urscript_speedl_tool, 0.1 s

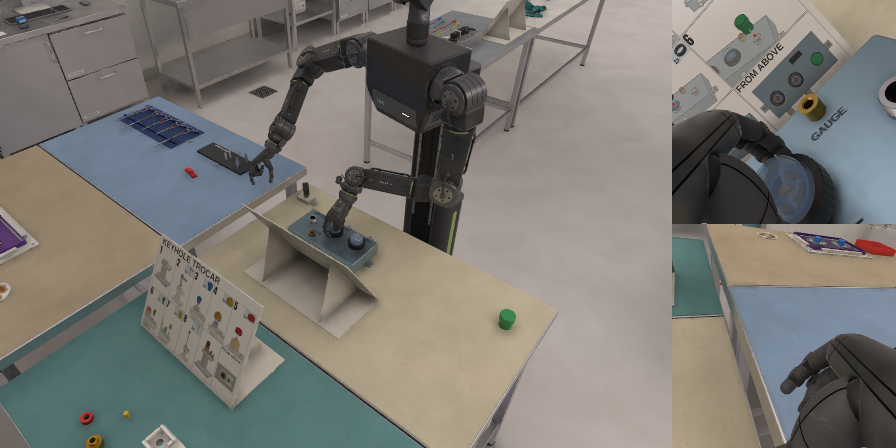R -286 994 1427, 7 88 -46, -99 0 -14, 32, tips 13 8 104, 13 70 105, 5 37 62, -8 34 55, -18 33 50. L -24 1085 1262, 1 100 1, 70 -1 71, 55, tips 13 -6 105, 20 -73 105, 5 -74 106, -8 -34 55, -18 -33 50. Base. Camera 1154, -1 64 76, 100 2 0

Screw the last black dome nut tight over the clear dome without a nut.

speedl(in_tool([0.000, 0.000, 0.000, 0.00, 0.00, 0.00]), a=5) # right
rq_move(153) # right
set_thumb([0.000, 0.000, 0.000]) # right
set_index([0.000, 0.000, 0.000]) # right
set_middle([0.000, 0.000, 0.000]) # right
set_ring([0.000, 0.000, 0.000]) # right
set_little([0.000, 0.000, 0.000]) # right
speedl(in_tool([0.003, -0.005, 0.003, 0.02, 0.02, 1.08]), a=5) # left
rq_move(132) # left
set_thumb([0.004, -0.068, -0.005]) # left
set_index([-0.004, 0.041, 0.000]) # left
set_middle([-0.007, 0.044, -0.010]) # left
set_ring([0.000, 0.000, 0.000]) # left
set_little([0.000, 0.000, 0.000]) # left
set_base([0.000, 0.000, 0.00])
